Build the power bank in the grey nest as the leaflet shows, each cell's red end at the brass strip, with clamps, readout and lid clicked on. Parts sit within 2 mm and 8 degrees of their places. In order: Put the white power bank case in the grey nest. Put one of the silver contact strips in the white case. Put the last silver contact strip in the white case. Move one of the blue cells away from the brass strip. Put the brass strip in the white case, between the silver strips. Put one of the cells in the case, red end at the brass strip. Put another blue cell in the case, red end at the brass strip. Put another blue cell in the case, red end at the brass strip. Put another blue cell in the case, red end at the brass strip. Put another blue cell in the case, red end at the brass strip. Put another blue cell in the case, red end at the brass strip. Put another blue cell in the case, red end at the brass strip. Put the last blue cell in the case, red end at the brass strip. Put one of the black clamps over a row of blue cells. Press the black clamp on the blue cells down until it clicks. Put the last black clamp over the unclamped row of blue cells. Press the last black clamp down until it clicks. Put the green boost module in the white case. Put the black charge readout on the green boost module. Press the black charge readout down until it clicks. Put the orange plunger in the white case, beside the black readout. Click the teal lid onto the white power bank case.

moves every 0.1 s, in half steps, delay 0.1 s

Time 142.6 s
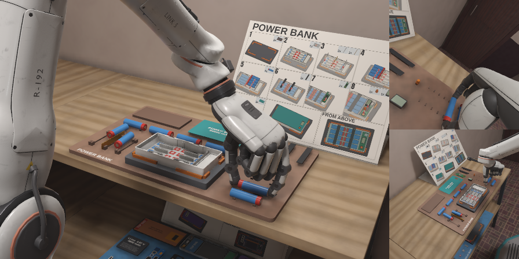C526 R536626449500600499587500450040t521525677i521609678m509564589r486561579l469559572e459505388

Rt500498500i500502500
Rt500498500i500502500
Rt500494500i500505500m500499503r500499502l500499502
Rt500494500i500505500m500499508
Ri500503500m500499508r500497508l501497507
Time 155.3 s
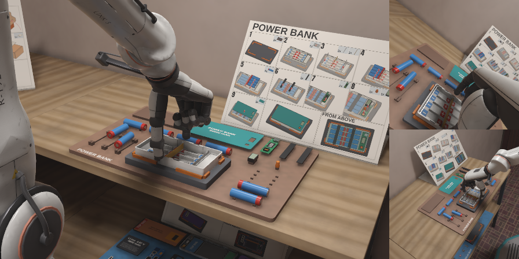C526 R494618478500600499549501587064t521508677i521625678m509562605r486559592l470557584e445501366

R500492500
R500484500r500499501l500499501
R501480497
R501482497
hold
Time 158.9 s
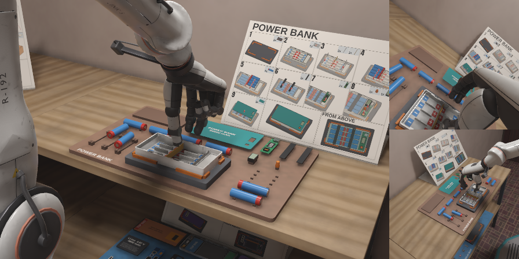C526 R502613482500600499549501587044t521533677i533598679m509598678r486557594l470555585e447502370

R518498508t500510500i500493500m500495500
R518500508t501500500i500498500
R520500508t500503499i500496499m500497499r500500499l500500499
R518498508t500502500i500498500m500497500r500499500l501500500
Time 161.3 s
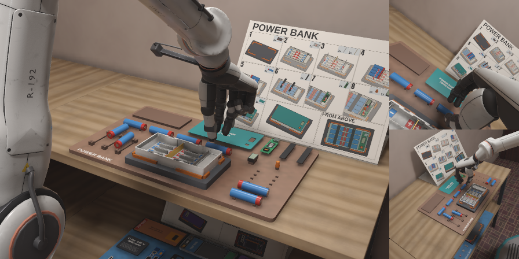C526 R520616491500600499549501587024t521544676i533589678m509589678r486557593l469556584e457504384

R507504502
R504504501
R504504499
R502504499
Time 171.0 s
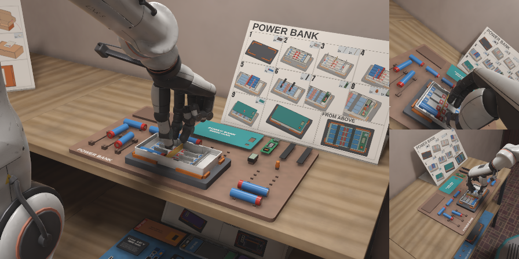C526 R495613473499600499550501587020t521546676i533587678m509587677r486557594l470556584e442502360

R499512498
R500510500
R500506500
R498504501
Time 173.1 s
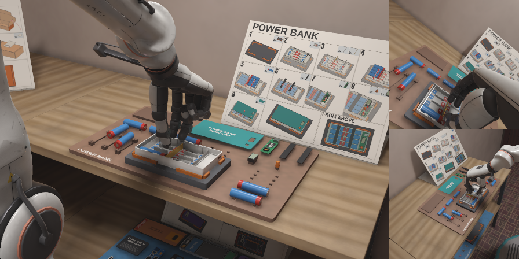C526 R493612477499600499550501587024t521544676i533589678m509589677r486557594l470555585e444501364

R480504588
R480508592502500499500
R480514592
R481518590
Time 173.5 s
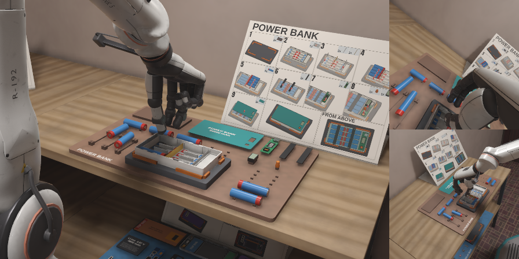C526 R489614496499600498550502587024t521544676i533589678m509589677r486557594l470555585e450503381

R484520574
R488520555
R492518531
R498516511
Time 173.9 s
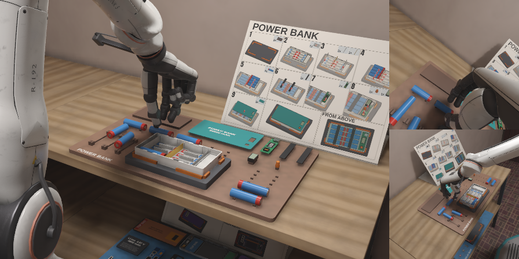C526 R486619512500600498550502587024t521544676i533589678m509589677r486557594l470555585e452506393

R502510499
R503506497
R501502497
hold
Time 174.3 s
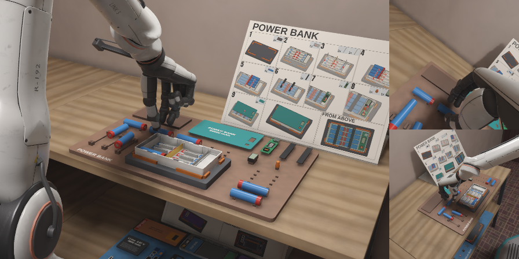C526 R486621512500600499550501587024t521544676i533589678m509589677r486557594l470555585e452506394

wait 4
R501498497
hold
hold
hold
R501502497
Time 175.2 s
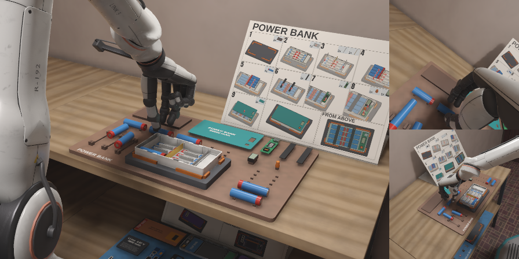C526 R486621512500600499550501587024t521544676i533589678m509589677r486557594l470555585e452506394

R501510497
R499518496
R499520496
R499518498
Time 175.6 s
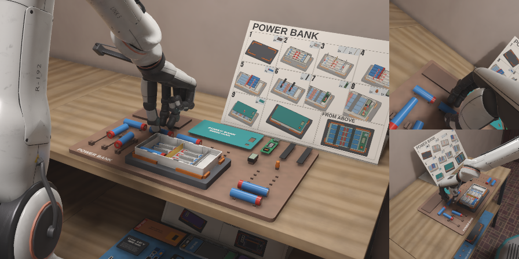C526 R486625512500600499550501587024t521544676i533589678m509589677r486557594l470555585e452507395

R502514499
hold
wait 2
Rt500502500i500498500m500498500
Rt500504500i500496500m500496500
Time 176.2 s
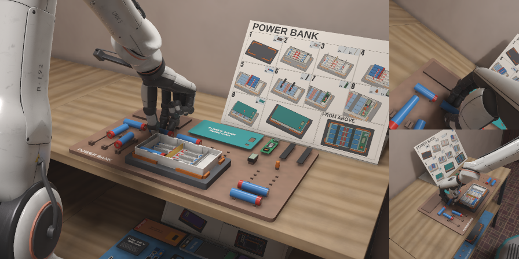C526 R486626512499600499550501587024t521544676i533589678m509589677r486557594l470555585e453507396

Ri500495500
Rt500505500i500495500m500496500
Rt500505500i500495500m500496500
Rt500505500i501500500m500499500
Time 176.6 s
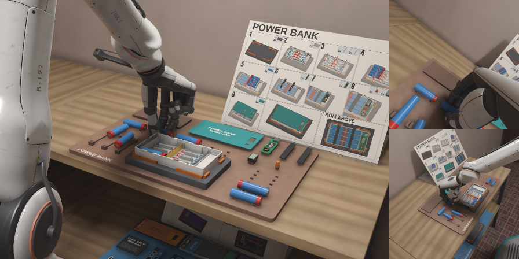C526 R486626512500600499550501587016t522547677i534584678m509584678r486557594l470555585e453507396

Rt500503499i500498499
Rt501510497i499495498m500496498r500501497l500501498
Rt501516494i498491497m500492496r500500496l501500496
R499500498t501518494i498490497m499491496r500500496l501501496
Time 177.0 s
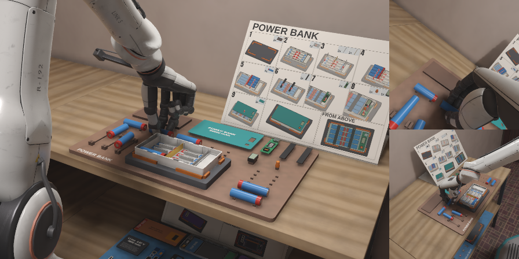C526 R486626512500600499550501587013t522549676i534583678m509583677r486557591l470556582e453507396

Rr500500496l501501496
Rr500500496l501501496
Rm500492497r500501496
Rr500501496l500501497
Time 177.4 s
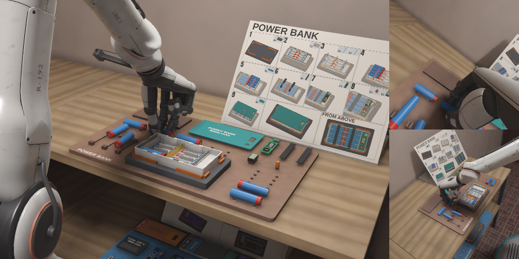C526 R486626512500600499550501587012t521549676i533583678m508583677r486557586l470557578e453507396

Rr500501496l500501497
R501498497
R501490496r500501496l500501497
R500478494498500501500
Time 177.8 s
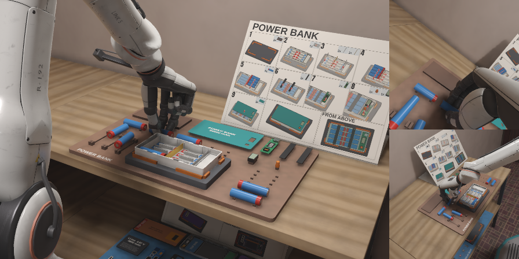C526 R486626512500600499550501587012t521549676i533583678m509583677r486558582l470558574e452507396

R501460478494500500500
R503450461488500502500r499502499l500501499
R502450440482500504500
R503456425477502506500
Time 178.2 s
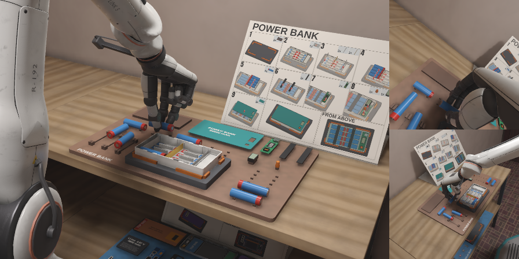C526 R486617504498600491550508586012t521549676i533582678m509583677r486560580l469560572e451505388

R503470418474502505500
R503486420474502505500
R503498425475502507500
R502504435479500506500
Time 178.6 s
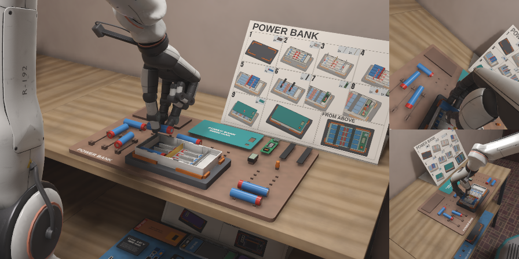C526 R486613486494597475551524583012t521549676i533582678m509583677r486560580l469560572e450503381

R502508457484500504500
R500508477490500501500
hold
hold
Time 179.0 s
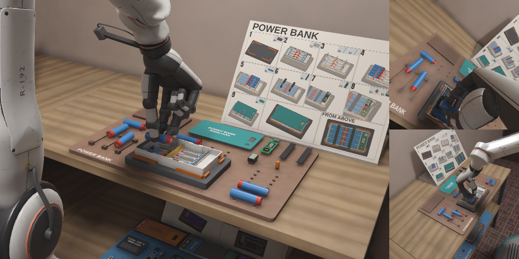C526 R486614480493594468550531581012t521549676i533582678m509583677r486560580l469560572e450503380

hold
R501500497
hold
R499506498499502498500
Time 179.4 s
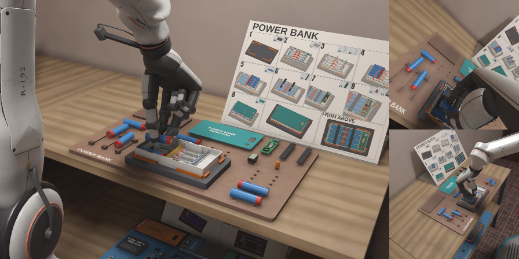C526 R486615480493594468550532581012t521549676i533582678m509583677r486560580l469560572e450503380

R500512500
R500514500
R499514498
R499510498t503518495r500501499
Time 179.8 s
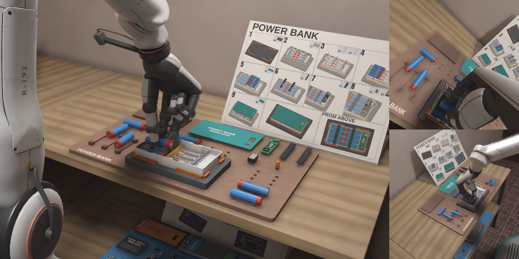C526 R486618480493594467551532580012t521549676i533582678m509583677r486560580l469560572e450503382

R497504499
R498500501
R496500501
R497500499501500504500
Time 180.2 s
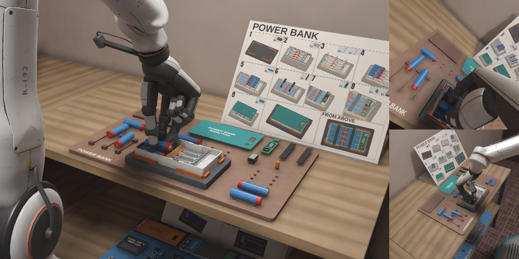C526 R486619480493594467551531580012t522549677i533583678m509583677r486561579l469560572e450503382

R501500497505500507500
R505500496505502509500
R505500496505502509500t502513496i499493498m500494498
R503500497504500505500t500504499i500498499m500498499
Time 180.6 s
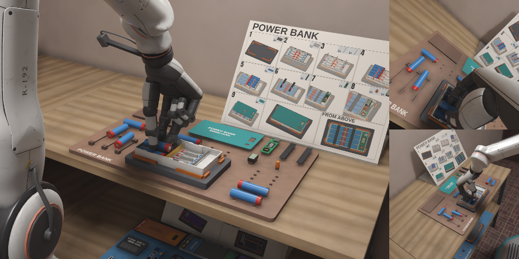C526 R486619480488595470550532581012t522549677i534583678m509583677r486561579l469560572e451503382

Rt500499500i500501500m500501500
Rt500499500i500501500m500501500
Rt500499500i500502500m500502500
Rt500497500i500503500m500503500r500499502l500499502
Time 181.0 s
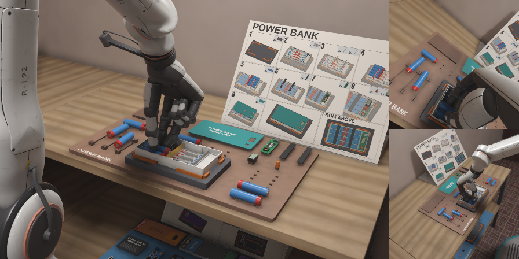C526 R486619480487595471550532581015t522548677i534584678m509584678r486561579l469560572e451503381

Rr500496504
Rr500497504l500499502
Rr500499503l501499502
Rm500503501l501500502
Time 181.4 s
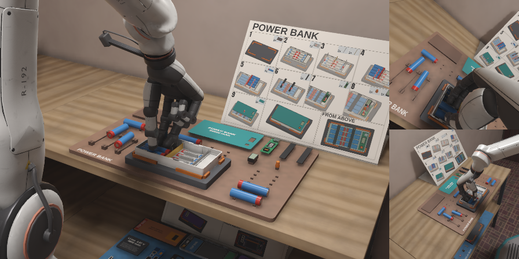C526 R486619480487595471550531581020t522545677i534587678m509585677r486558584l469558575e451503381

Rr500501502l501500502
Rl500499502
hold
R502498499m500503501l501499501
R501490497502500499500
R499480496508500497500m500504501
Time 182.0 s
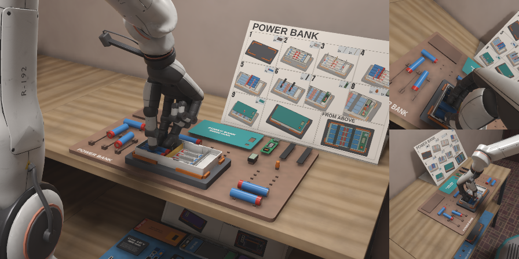C526 R486618480487595472550531581021t522545677i534587678m509587678r486558586l469557578e450503380

R498474494522500490500m500501500r500500501l500500501
R497476491535500485500m500499500r500500503l500500502
R496484489535500485500r500501504l500499505
R497494491529500487500r500500503l501498504
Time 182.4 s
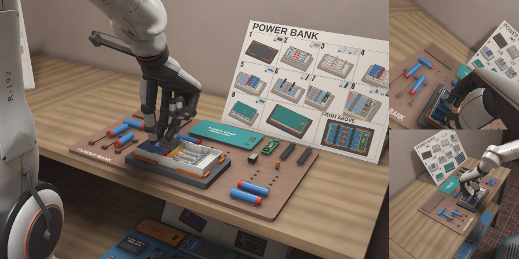C526 R486614480496600492552509585021t522545677i534587678m509588678r486559588l469557580e445501367

R496500495516500492500r500500503l501499504
Rt500501500r499500503
Rr500499502l500500502
Rr500499502
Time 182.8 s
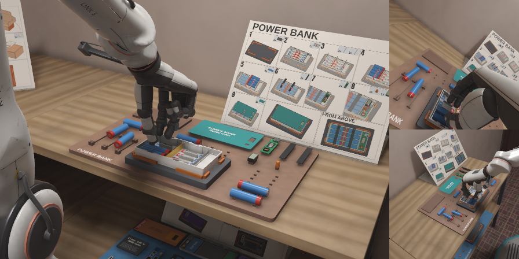C526 R486614480500600499552501586020t522546677i534587678m509588678r486558592l470555584e444501363

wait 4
R500500500
hold
hold
hold
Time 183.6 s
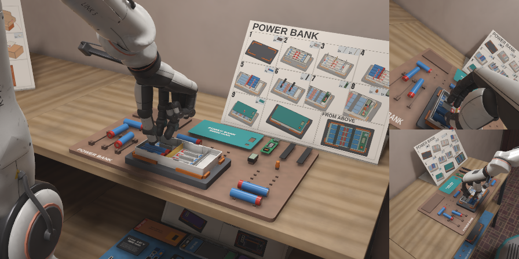C526 R486614480500600499552501586020t522546677i534587678m509588678r486558593l469555585e444501363

Rt500498501i500504501m500499499
Rt499485503i499519504m499490492
Rt499464503i496538503m498474466
Rt500449499i492546499m499476444
Rt501457496i493540495m501487447
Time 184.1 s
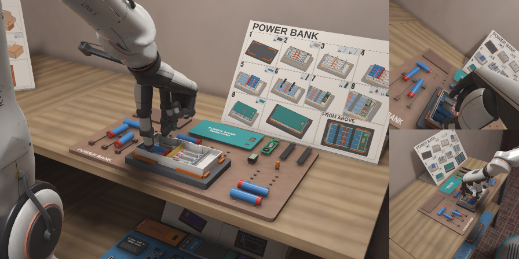C526 R486614480500600499552501586061t521511680i530625682m507562641r486558593l469555585e444501363

Rt501473495i492523495m502501466
Rm501502485
Rm500501494
hold
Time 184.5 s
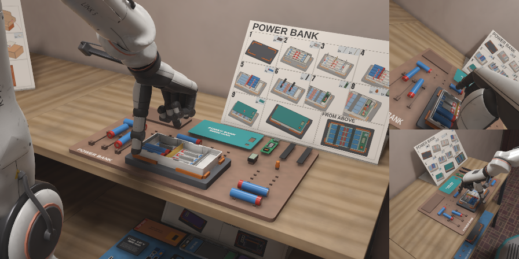C526 R486614480500600499552501586099t522484675i522646677m509562606r486558593l469555585e444501363

R501496502t500505501i500495501m500500499
R499492504500504500500t500511501i500489501
R496490508500510500500t500513501i500489500
R492492513500516500500t500513500i500492499
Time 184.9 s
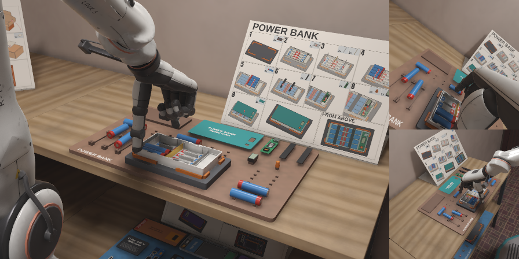C526 R485613481500600499555501584082t522495677i522634679m509562606r486558593l469555585e444501363

R489496523500524500500t499512500i499492499
R487500530500532500500t499513500i499488500
R486502537500538500500t500513500i500488500
R481504543500544500500t500506500i500497500
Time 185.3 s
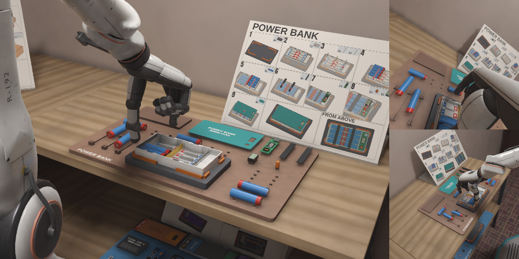C526 R483613487499600499573501569059t521511677i521621678m509562606r486558593l469555585e446502371

R480506545500548500500t500504500i500495500m500500499l501500499
R479508548499550498500t501500500i500498500m500499500l501500500
R479508548499550498500t500504500i500495500m500499500
R479508548500550500500t500505500i500495500
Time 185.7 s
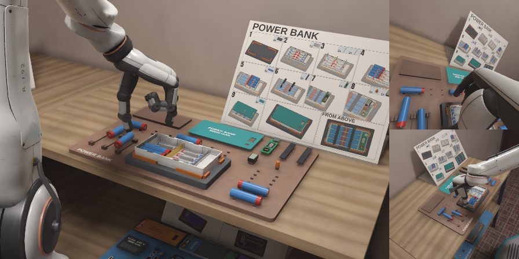C526 R478614498500600499593501537053t522515677i521617678m509561605r486558593l470555585e446504388

R481510547500550500500t500512499i501488499m500500496r500500497l500501497
R481510547500548500500t500501500i500499500m500501500r500500501l500501500
R481510547498548501500i500503500l500500501
R480510545498550501500
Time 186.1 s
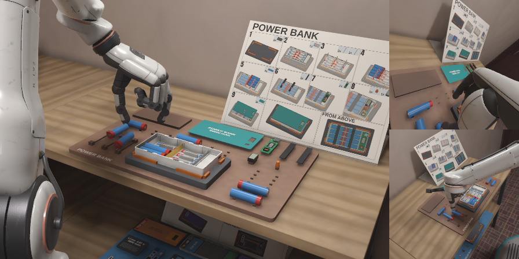C526 R474616508500600499600500500046t522520676i521613678m509562605r486557594l470556584e444512408

R480510545500548500500i500502500m500500501
R483508542500544500500
R484508538499540503500
R488510532499534503500
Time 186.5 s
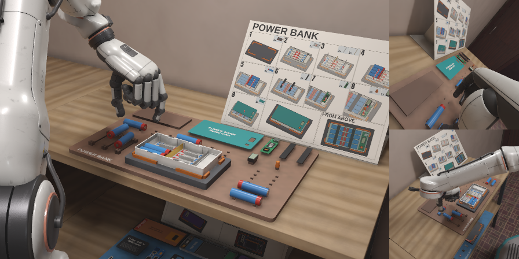C526 R470618518500600499594499465049t522518677i521615678m509562606r486557594l470555585e442525426

R492510524501526502500
R493506515501518502500
R497504510501512502500
R499504504
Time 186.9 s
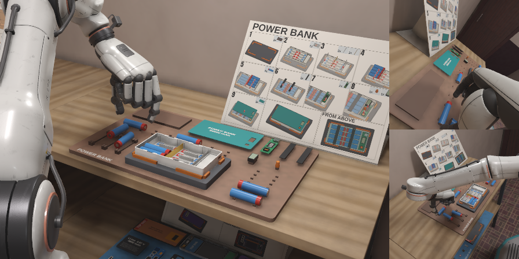C526 R468620522500600499587500451049t522518677i521615678m509562606r486557594l470555585e441533434

hold
R501500497500500500500
hold
hold
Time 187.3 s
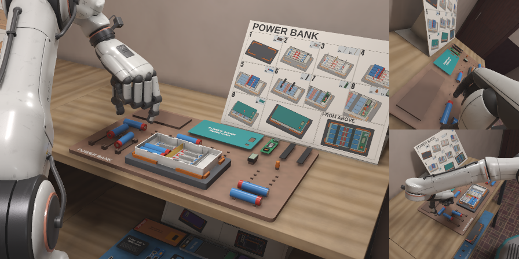C526 R468621523500600499587500450049t522518677i521615678m509562606r486557594l470555585e441534434

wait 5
R501502496
R501508496
R501514496
R501518497
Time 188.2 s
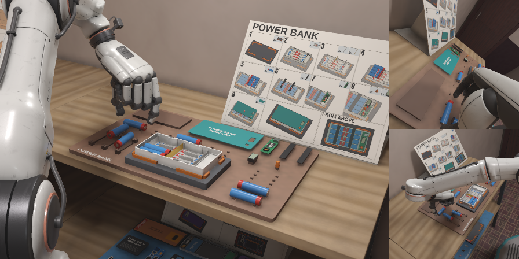C526 R468622522500600499587500450049t522518677i521615678m509562606r486557594l470555585e441534434

R501516497
R501512497
hold
hold
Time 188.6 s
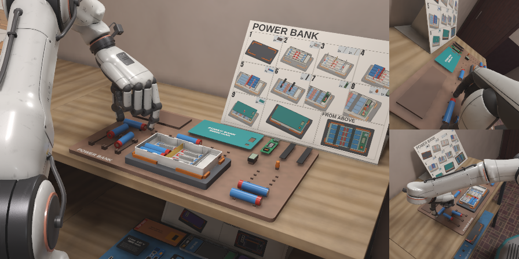C526 R468626522500600499587500450049t522518677i521615678m509562606r486557594l470555585e441535435

hold
Rt500506500i500495500
hold
Ri500495500
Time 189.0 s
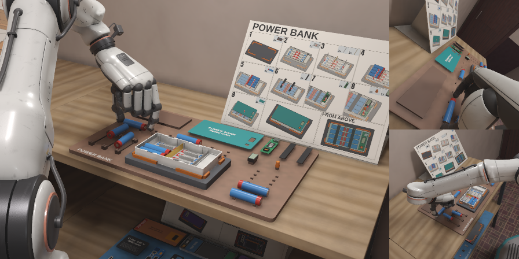C526 R468626522500600499587500450043t522522677i521611678m509562606r486557594l470555585e441535435

Rt500504500i500495500
Rt500504500i500495500
Rt500499500i499500500
Rt500503500i500497500m500500499r500500499l500500499
Rt500507499i501493499m500500496r500500496l501501496
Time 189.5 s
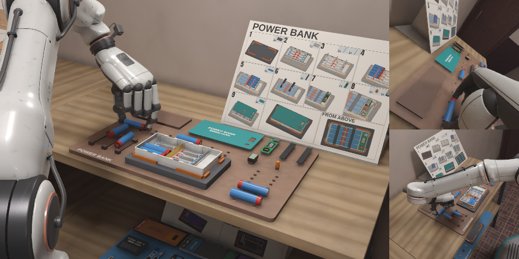C526 R468626522500600499587500450040t521524677i521608678m509562605r486557594l470555585e441535435

Rt500509499i501491499m500499495
Rt500510499i501490499m500500495r500500496l501501496
Rm500500495r500500496l501501496
Rm500500496r500500496
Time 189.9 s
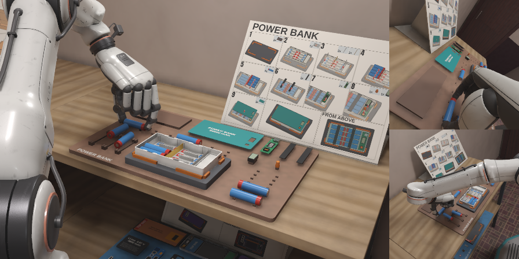C526 R468626522500600499587500450038t521525677i521607678m509562599r486557589l470557579e441535435

Rm500500496r500501496l500501497
Rm500500496r500501496l500501497
Rm500500496r499501496l500501497
R502492495t501510499m500500496r499501496l500501497
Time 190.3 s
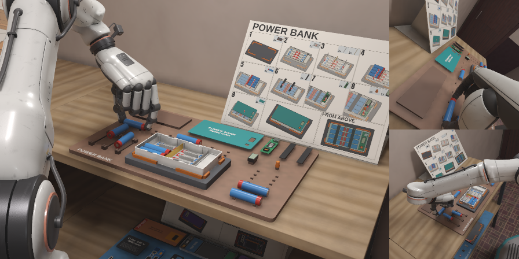C526 R468626522500600499587500450038t521525677i521607678m509562594r486558583l470558575e441535435

R505478490m500501496l500501497
R514462474501498502500r500502498
R527450450504500505500m500502498r500502498
R540448428505500507500
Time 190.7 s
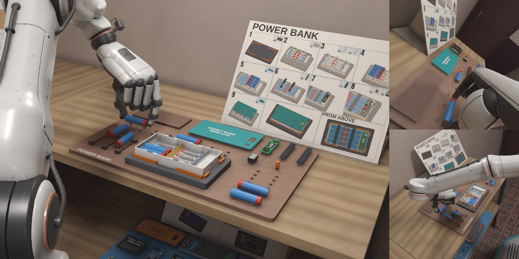C526 R471619517498600500587502451038t521525677i521607678m509563589r486560580l469559572e443527428

R549456412503500508500
R551472405502500506500
R551486405502502506500
R549496410502502506500
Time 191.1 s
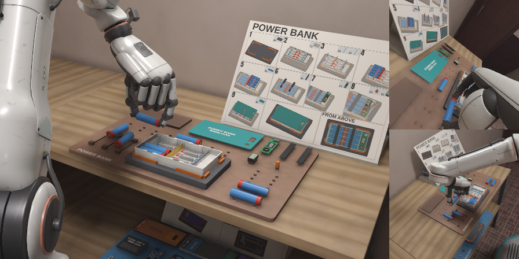C526 R481613498493600504587508451039t521525677i521607678m509564589r486560580l469559572e448513409

R544500416502502506500
R532500435499500504500
R521502463499500503500
R509504484
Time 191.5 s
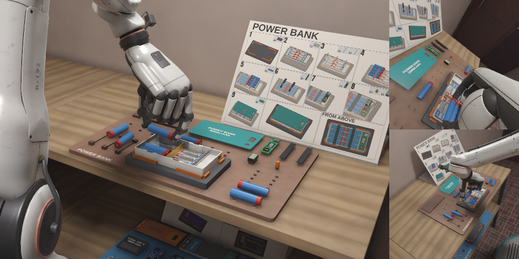C526 R488613484489599506586513451039t521525677i521607678m509564589r486560580l469559572e450507397

R504502492
hold
hold
hold
R499504498
